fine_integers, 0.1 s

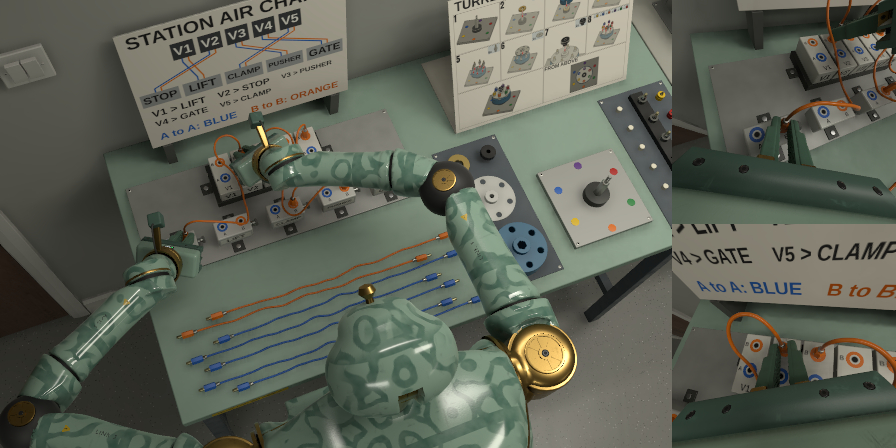R 696 39 77, 65 23 -73, 33 -94 0, 12. L 567 203 63, 59 -36 -72, -51 -86 0, 12. Base. Camera -50 175 1461, 36 -17 -92, -36 -93 3
69628,3948,7735,-27669,-4726,-10968,1159,56727,20297,6308,26447,-7273,10567,1160,0,0,0

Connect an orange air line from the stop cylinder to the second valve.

69563,3965,7948,-27673,-4726,-10960,2160,56590,20310,6340,26448,-7271,10558,2160,0,2,0
